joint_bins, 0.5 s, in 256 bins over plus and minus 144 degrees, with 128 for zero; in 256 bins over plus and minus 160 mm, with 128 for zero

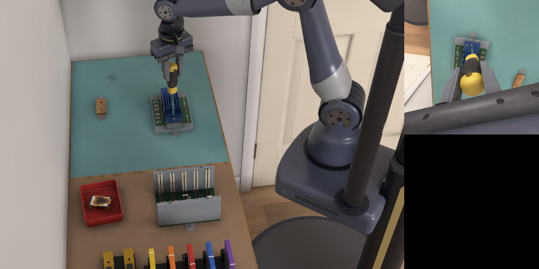R joints -15 30 73 0 76 40, 520 129 217, 0 0 -100, 41 91 1, 31. Torso joints 482. Base. Camera -256 1214 1245, 38 -61 -69, -85 -53 0

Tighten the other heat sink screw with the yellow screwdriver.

128 128 127 128 128 185 0 128 128 128 128
